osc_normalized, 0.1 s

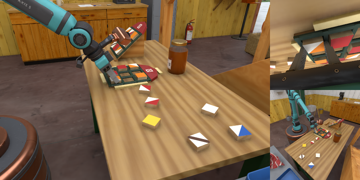R 675 172 29, 49 18 -85, -36 93 0, 43. Camera 815 -597 404, -6 87 -49, 100 7 0

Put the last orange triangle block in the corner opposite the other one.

[0.000, 0.000, -0.003, 0.000, 0.000, 0.000, -0.06]
